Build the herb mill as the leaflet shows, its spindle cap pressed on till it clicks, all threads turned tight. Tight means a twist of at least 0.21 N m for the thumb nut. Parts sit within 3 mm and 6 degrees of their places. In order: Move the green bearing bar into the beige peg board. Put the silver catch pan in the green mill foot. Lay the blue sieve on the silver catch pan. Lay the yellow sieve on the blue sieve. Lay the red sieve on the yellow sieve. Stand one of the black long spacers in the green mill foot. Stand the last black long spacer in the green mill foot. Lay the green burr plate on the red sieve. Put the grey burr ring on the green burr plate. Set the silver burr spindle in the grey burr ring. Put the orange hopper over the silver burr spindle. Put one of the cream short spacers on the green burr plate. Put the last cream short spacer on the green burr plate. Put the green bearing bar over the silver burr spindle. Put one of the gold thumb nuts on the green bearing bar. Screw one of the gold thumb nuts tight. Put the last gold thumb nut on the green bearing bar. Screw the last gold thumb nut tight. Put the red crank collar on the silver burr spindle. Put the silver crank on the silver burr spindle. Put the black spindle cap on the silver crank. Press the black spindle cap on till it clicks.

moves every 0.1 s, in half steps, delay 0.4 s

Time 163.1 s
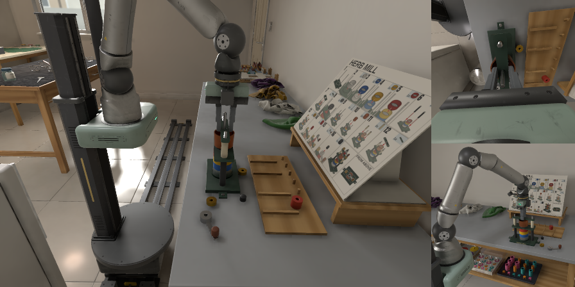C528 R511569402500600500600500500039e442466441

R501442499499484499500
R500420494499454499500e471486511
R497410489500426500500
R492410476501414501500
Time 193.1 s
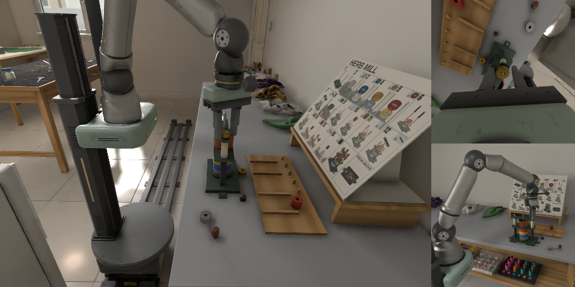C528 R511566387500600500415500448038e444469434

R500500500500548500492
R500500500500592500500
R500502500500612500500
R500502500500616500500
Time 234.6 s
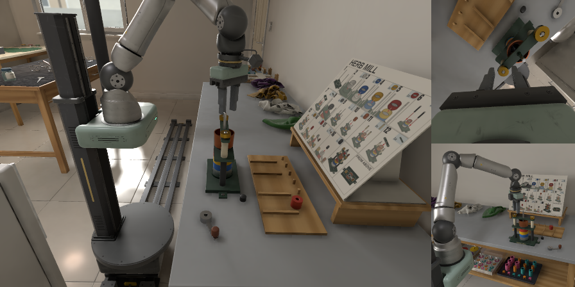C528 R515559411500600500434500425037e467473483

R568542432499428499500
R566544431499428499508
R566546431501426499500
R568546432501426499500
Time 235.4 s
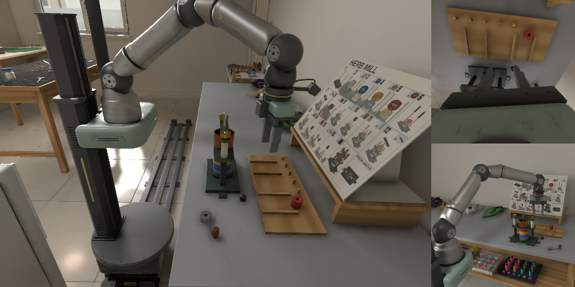C528 R543575382499600501531501405045e488497450

R532558470500458497500
R515542484499476499500
R507520496
hold
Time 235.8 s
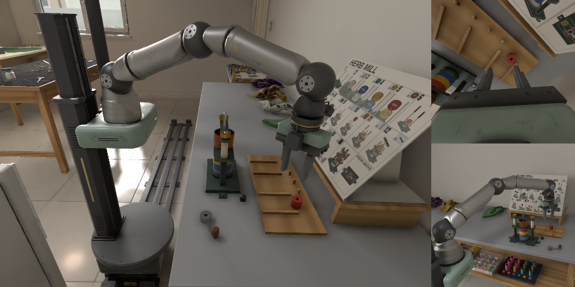C528 R556588369499600500575501434045e492518432

hold
hold
hold
hold
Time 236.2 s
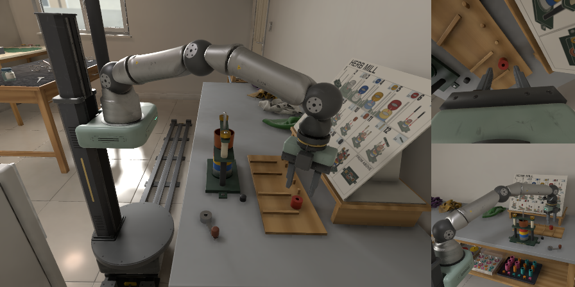C528 R558594367500600500581500442045e492524428

hold
R501520499
R500538497
R500542497
R500532500
R500524500
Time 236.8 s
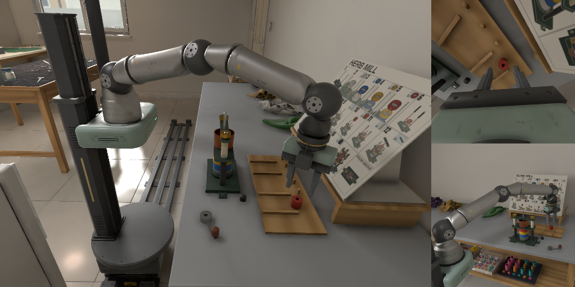C528 R559595367500600500581500442045e493525428

R500516500
R500510500
hold
hold
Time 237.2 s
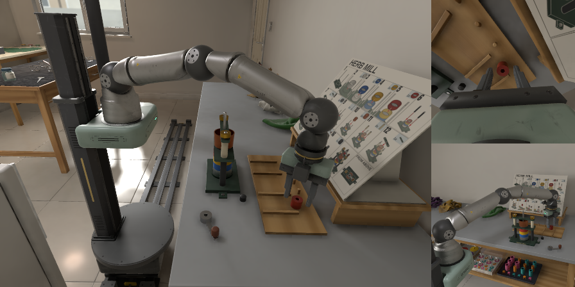C528 R558603367500600500581500442045e493528428

R500500500500500500473
hold
hold
hold
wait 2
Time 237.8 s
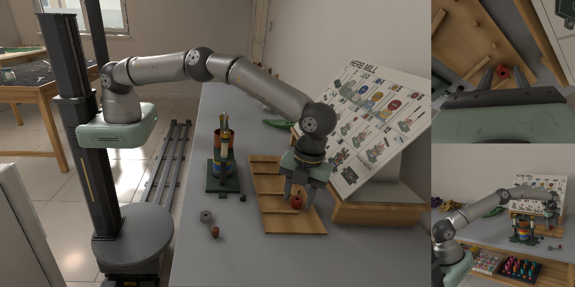C528 R558605367500600500581500442045e494529428

R500496500
R497474503
R489448509
R474430519500502500500e495428540
R458422529
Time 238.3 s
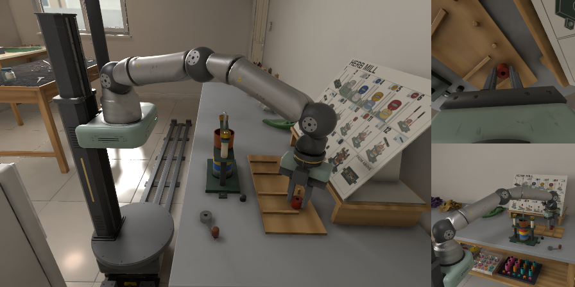C528 R558604367500600500581500442026e493529428

R450422538501502501500
R444426541501504501500
R442430541
R439430544499502501500
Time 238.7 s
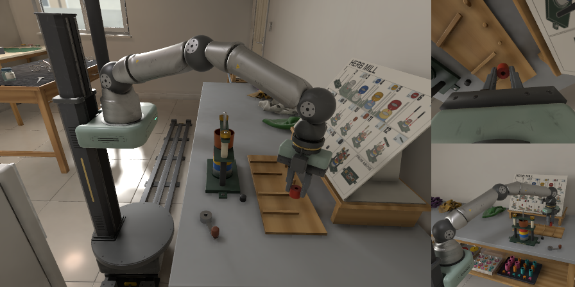C528 R554593370500600500581499441026e492513436

R439432544499504501500
R439434544501504501500
R439434544
R439434544501502501500
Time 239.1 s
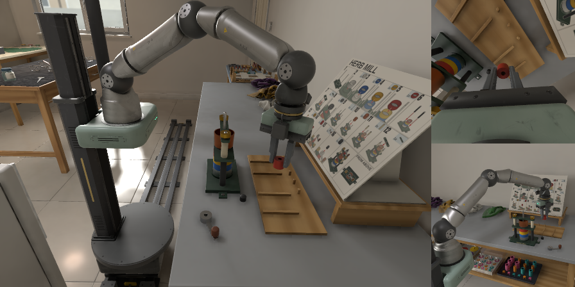C528 R542576379501600500580499439026e484493448

R437436545
R436440544500504503500
R440450542
R449468539500502500500
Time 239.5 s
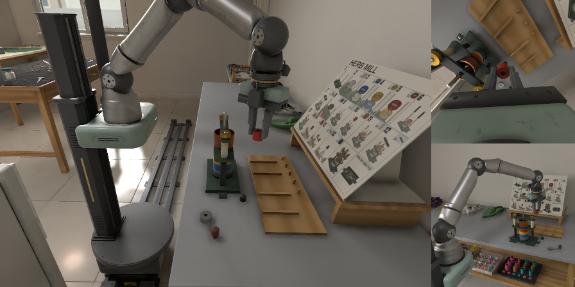C528 R528561389501600500578499438026e471477458

R464494526
R479512513
R493514504
hold
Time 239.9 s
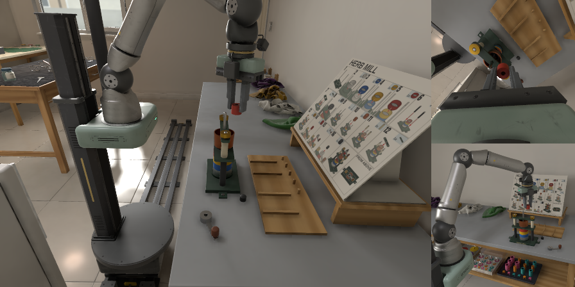C528 R515550399500600500577500436026e456466466

hold
hold
hold
hold
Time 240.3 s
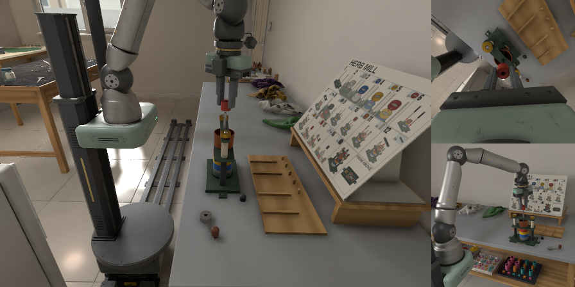C528 R510551402500600500577500436026e454465467

hold
R500504500
R500510500
R500512500
R500512500
R500510500
R500508500
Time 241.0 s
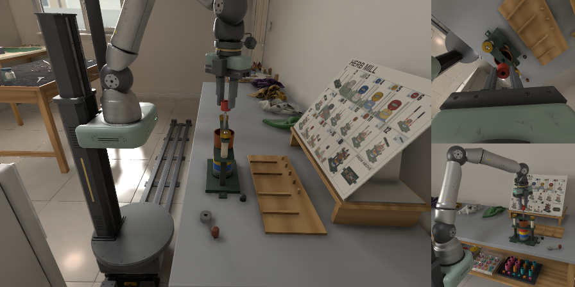C528 R511552402500600500577500436026e454465467

R500504500
R500502500
hold
hold
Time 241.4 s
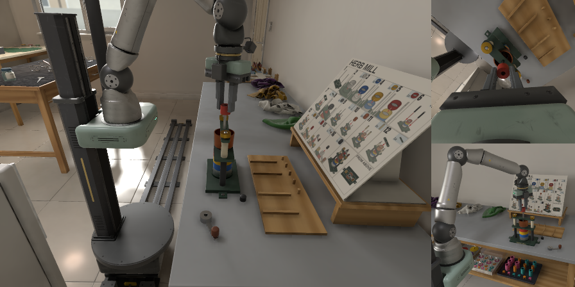C528 R511554402500600500577500436026e455465466

R500518500
R500536500
R501542499
R500538500
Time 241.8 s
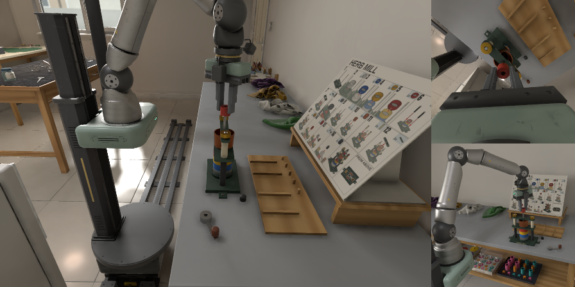C528 R511555402500600500577500436026e455465466

R500528500
R500518500
R500508500
hold
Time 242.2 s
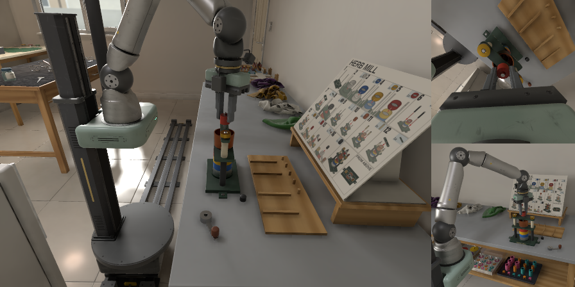C528 R511563402500600500577500436026e458467466

hold
R500502500500500500513
hold
hold
hold
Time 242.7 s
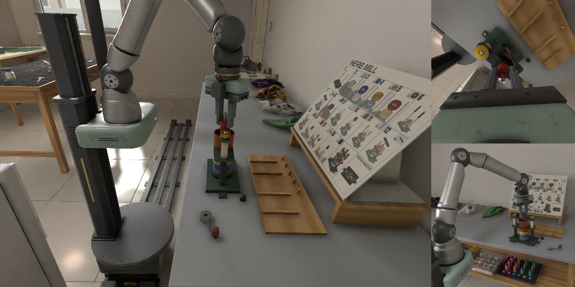C528 R511565402500600500577500436026e459468465

R500486500
R500462500
R497452489500496500500
R491458469500486500500
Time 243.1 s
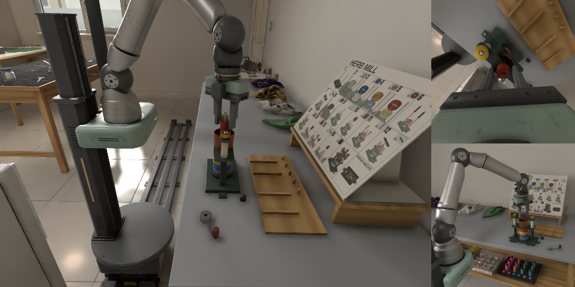C528 R511565402500600500577500436039e459468465

R486478442500472500500
R480498414500460500500
R476516400501454501500
R475528399500452500500
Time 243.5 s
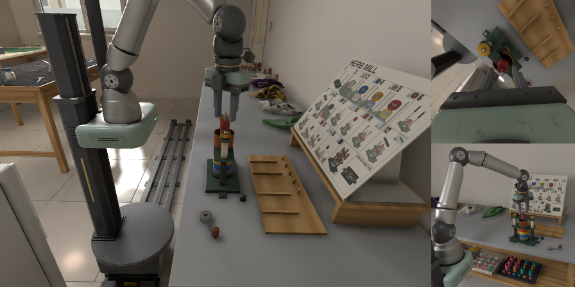C528 R510558400500600500578500438039e456466465

R475540404499452499508
R478554410500450500500
R481570421500450500500
R484586438499450499500
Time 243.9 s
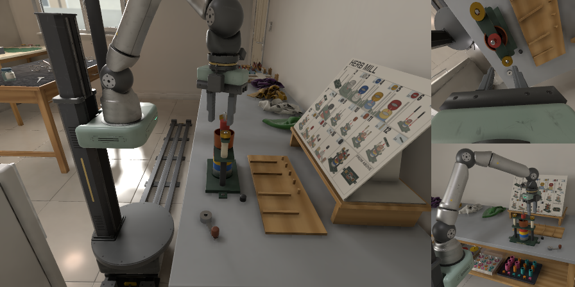C528 R506558381500600500594500465039e461471452

R488594455499450499500
R494602469497452500500
R495594482497460500500
R497576492500472500500
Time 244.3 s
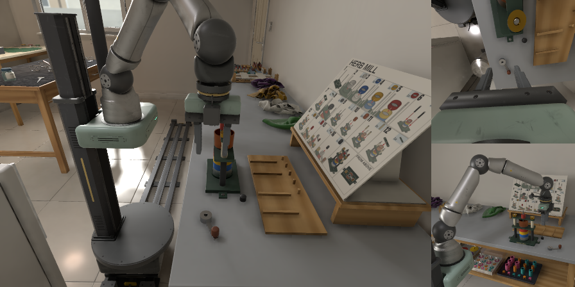C528 R501572362500600501600500502047e465480436

R500550497500484500500
R500522500
hold
hold
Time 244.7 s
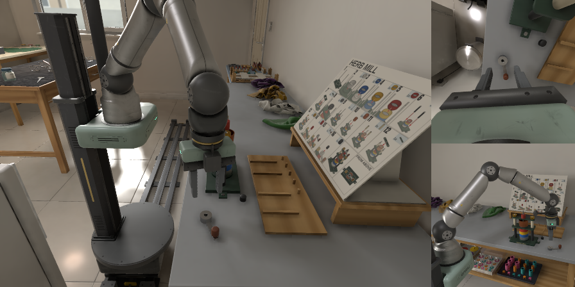C528 R499593356500600500594500535047e468489427

hold
hold
hold
hold
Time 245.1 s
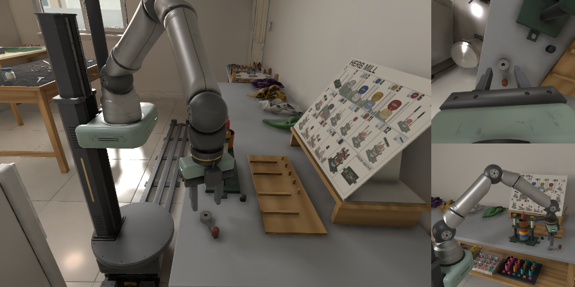C528 R499597356500600500592500539047e469490426

R500520500
R501540499
R501544499
R500534500
R499524501
R500518500
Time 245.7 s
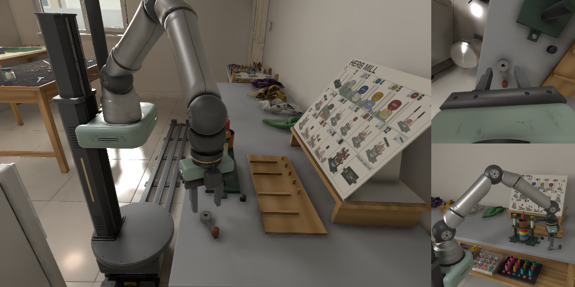C528 R499602356500600500592500539047e470492424

R500510500
R500506500
hold
R500500500
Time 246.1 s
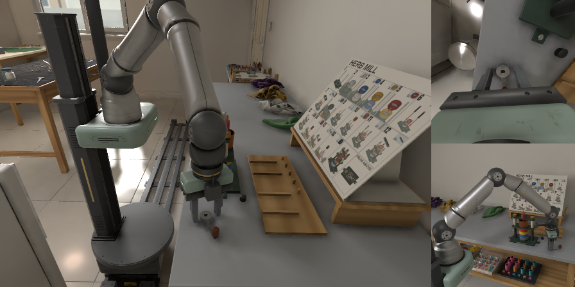C528 R499608356500600500592500539047e471495423

R500500500500500500471
hold
hold
hold
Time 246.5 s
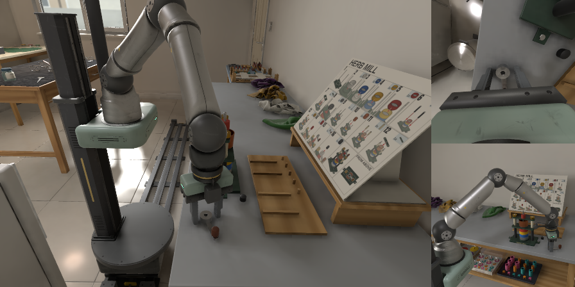C528 R499608356500600500592500539047e471495422

R500494500
R500470500500502500500
R500438503500504500500e493472524
R502412507500510500500
R505398515500514500500
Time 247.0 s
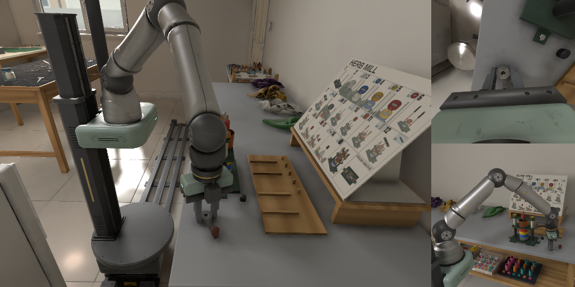C528 R499608356500600500592500539029e471495423

R505394524500516500500
R508396535500516500500
R511404546501514501500
R514410558501514501500
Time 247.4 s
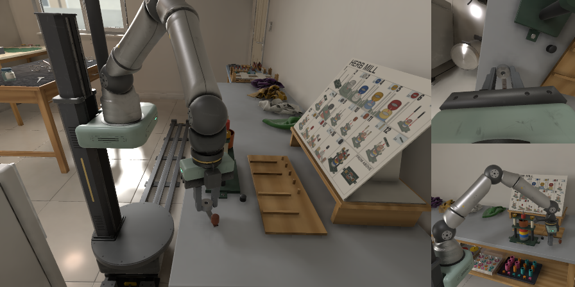C528 R500593357500600500594500534029e468486430

R519418567500516500500
R520426577500516500500
R520434583500516500500
R522436584500514500500
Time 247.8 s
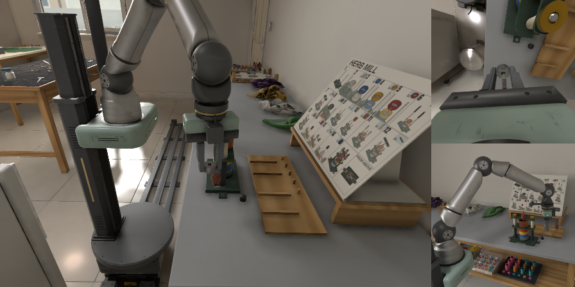C528 R502571366500600500597500523029e462476442

R522438584501514501500
R520444583501514501500
R517462569500512500500
R511478549501508499500
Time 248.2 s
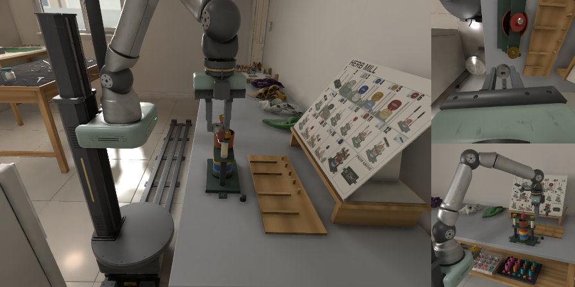C528 R506555383500600499599500510029e455467455

R506492522
hold
R500500500
R500500500
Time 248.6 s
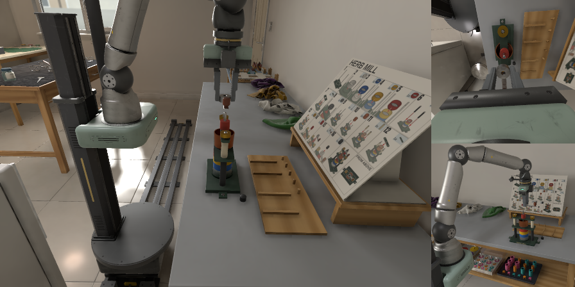C528 R510544400500600499600500501029e448463463

hold
hold
hold
R500514500
R500530500
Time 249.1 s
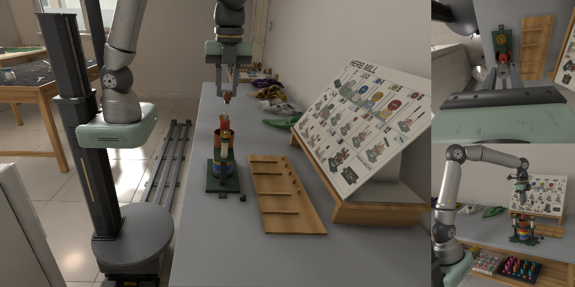C528 R511544402500600500600500500029e448463463

R500538500
R500538500
R500532500
R501524501
R500516500
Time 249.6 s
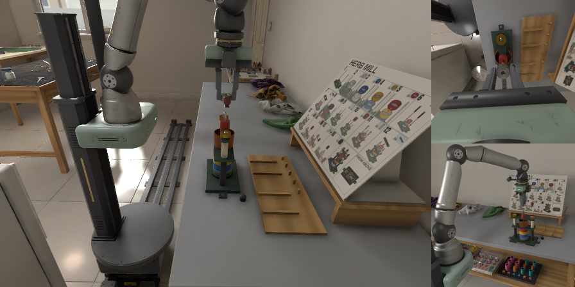C528 R511548402500600500600500500029e449463462

R500510500
R500506500
hold
hold
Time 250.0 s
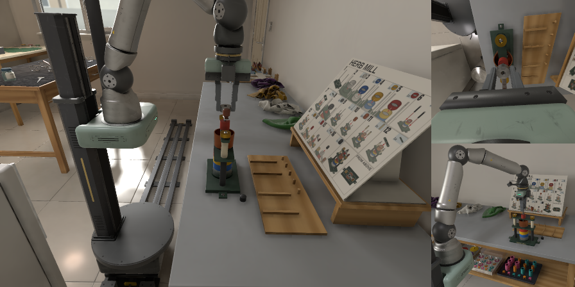C528 R511555402500600500600500500029e451464462

hold
R500512500
R500524500
R500524500
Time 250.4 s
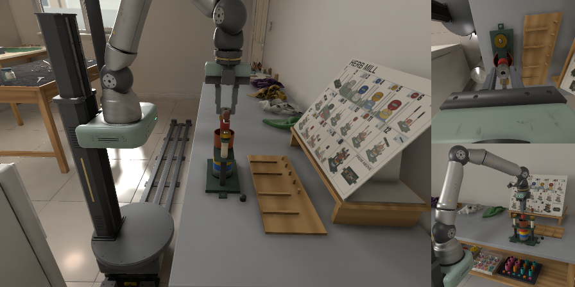C528 R511556402500600500600500500029e452464462

R500516500
hold
R500502500
hold
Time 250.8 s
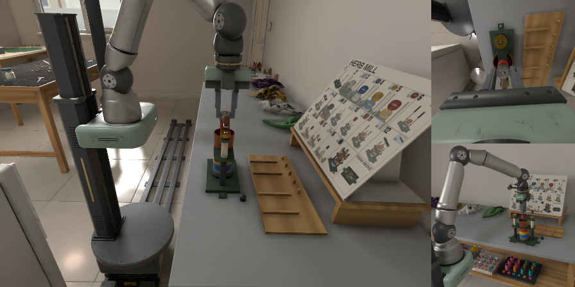C528 R511560402500600500600500500029e453465461

hold
R500500500500500500515
hold
hold
hold
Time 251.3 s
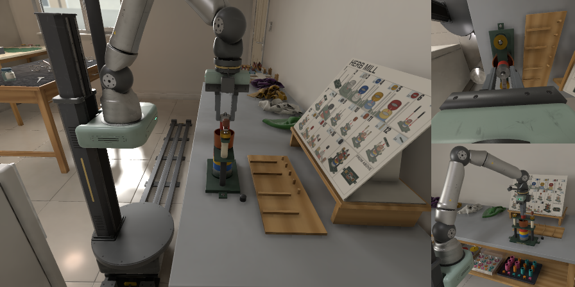C528 R511561402500600500600500500029e454465461

R500490500
R501472499
R508460486
R519462463
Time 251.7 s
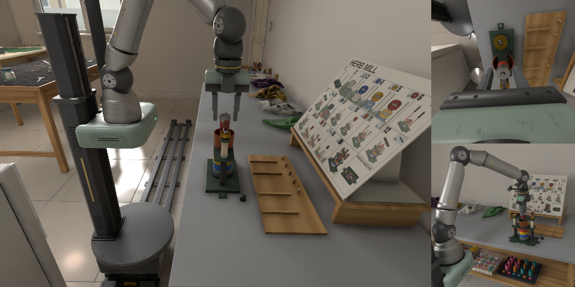C528 R511561402500600500600500500044e454465461

R531470438499498501500
R541476420500496500500
R541480417
R535486426500498500500
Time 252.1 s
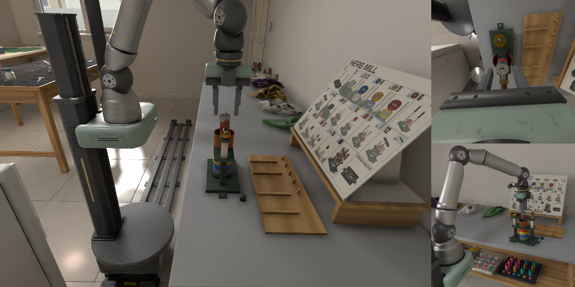C528 R512554399500600500600500500044e454466460

R528504444
R520534461
R512564476500498500492
R507588487499496499500
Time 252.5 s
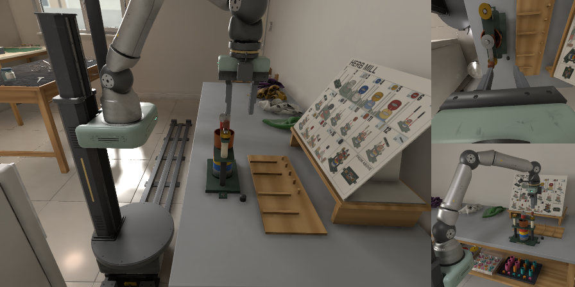C528 R520549382500600500600500502044e465474450

R503604494
R499608499500498500500
R500608500500496500500e531534491
R500606500
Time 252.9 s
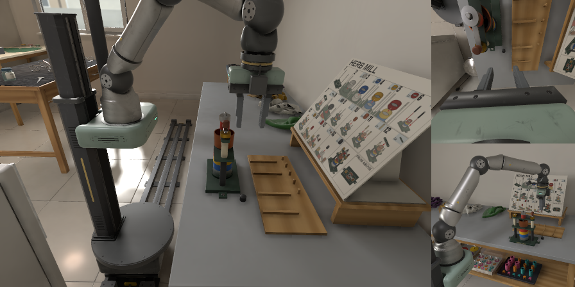C528 R524559375500600500600500504036e471481444

R500596500
R499576499500498500500
R500548503
R500520500
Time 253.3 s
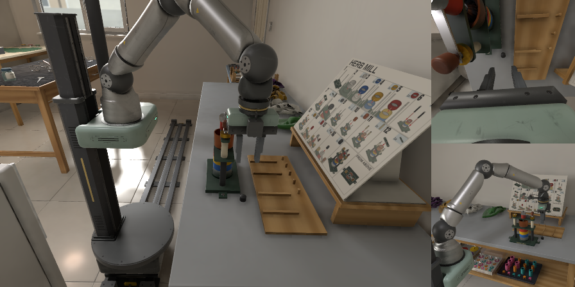C528 R524583374500600500600500506036e477488441

hold
hold
hold
hold
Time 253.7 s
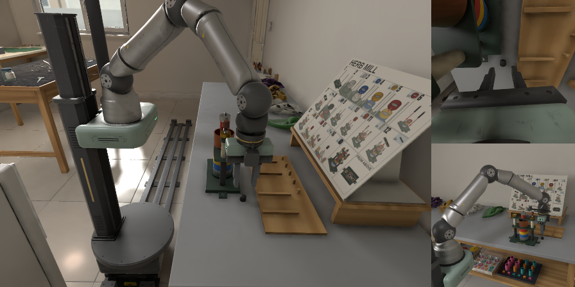C528 R524597375500600500600500507036e480493439

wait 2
R500520500
R500538500
R500542500
R500534500
R501526501
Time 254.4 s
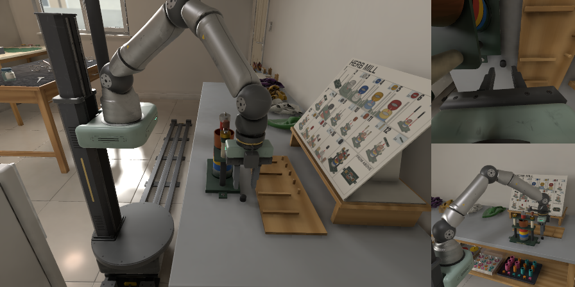C528 R524598374500600500600500507036e481494438

R501516501
R500510500
hold
R500502500
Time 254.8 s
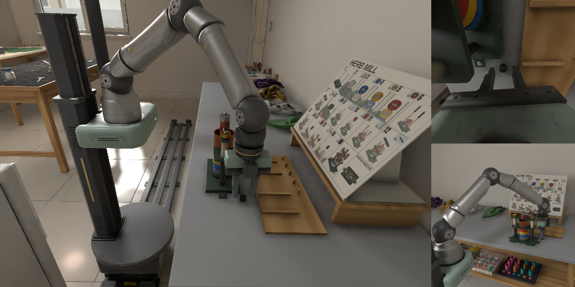C528 R524606374500600500600500507036e483498437

R500500500500500500464
hold
hold
hold
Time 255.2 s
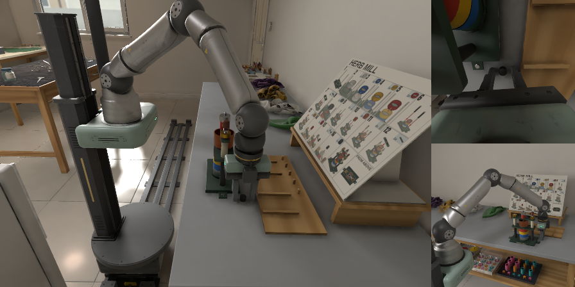C528 R524608374500600500600500507036e483498436

R500496500
R500474500
R499448501
R499424501500502500500
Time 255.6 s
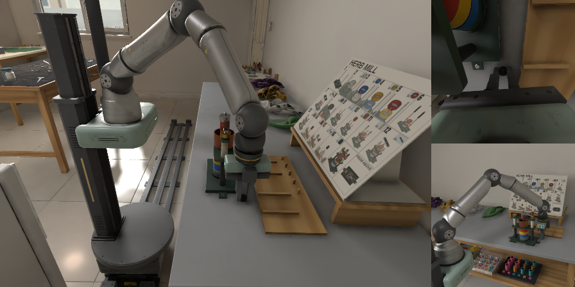C528 R524608374500600500600500507017e483498436

R499410501
R499404504500502500500
R497402506
R496402507500502500500
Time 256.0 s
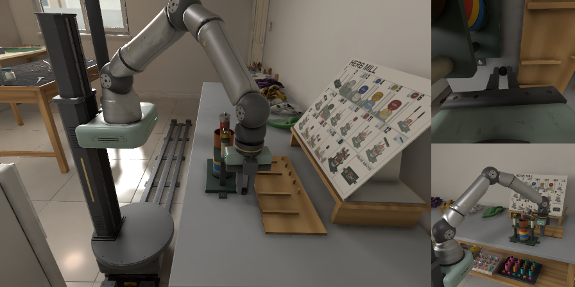C528 R524598374500600500600500506017e480493439

R496402510500504500500
R493402513
R491404519501502501500
R487410529501502501500
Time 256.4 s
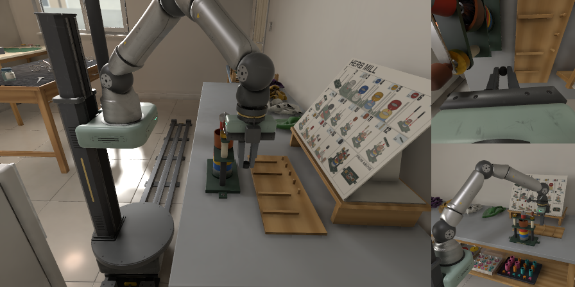C528 R524576376500600500600500505017e474484444

R482420536500502500500
R477448544500502500500
R474478553
R469502564500502500500
